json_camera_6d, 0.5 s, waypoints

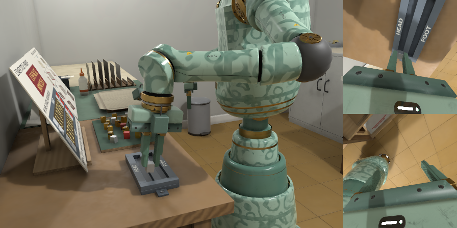R 95 -54 1649, 5 96 28, 4 -29 96, 110. L -47 103 683, -12 96 24, 94 3 34, 16. Base. Camera 1181, -5 -95 -29
{"right": {"position": [0.095, -0.054, 1.649], "rotation": [-0.998, 0.032, 0.052, 0.041, -0.286, 0.957], "gripper": 0.110}, "left": {"position": [-0.047, 0.103, 0.683], "rotation": [-0.325, -0.262, 0.909, 0.938, 0.030, 0.345], "gripper": 0.016}, "base": [0.000, 0.000, 0.000]}

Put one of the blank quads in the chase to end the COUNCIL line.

{"right": {"position": [0.095, -0.054, 1.649], "rotation": [-0.998, 0.032, 0.052, 0.041, -0.286, 0.957], "gripper": 0.110}, "left": {"position": [-0.048, 0.120, 0.686], "rotation": [-0.317, -0.256, 0.913, 0.941, 0.035, 0.337], "gripper": 0.000}, "base": [0.000, 0.000, 0.000]}
